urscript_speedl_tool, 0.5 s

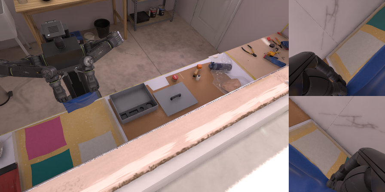R -439 970 606, 3 100 0, 51 -2 -86, 0, tips 12 41 102, 18 39 104, 3 42 107, -11 38 103, -23 40 92. L -286 970 687, -2 100 -3, -41 2 91, 0, tips 15 -37 105, 19 -47 107, 3 -36 104, -10 -38 102, -23 -39 92. Base. Camera 1248, 6 83 56, 100 -7 0

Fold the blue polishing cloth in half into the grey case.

speedl(in_tool([0.000, 0.000, 0.000, 0.00, 0.00, 0.00]), a=5) # right
rq_move(255) # right
set_thumb([0.000, 0.000, 0.000]) # right
set_index([0.000, 0.000, 0.000]) # right
set_middle([0.000, 0.000, 0.000]) # right
set_ring([0.000, 0.000, 0.000]) # right
set_little([0.000, 0.000, 0.000]) # right
speedl(in_tool([0.000, 0.000, 0.000, 0.00, 0.00, 0.00]), a=5) # left
rq_move(253) # left
set_thumb([0.000, 0.000, 0.000]) # left
set_index([0.000, 0.000, 0.000]) # left
set_middle([0.000, 0.000, 0.000]) # left
set_ring([0.000, 0.000, 0.000]) # left
set_little([0.000, 0.000, 0.000]) # left
set_base([0.000, 0.000, 0.000])
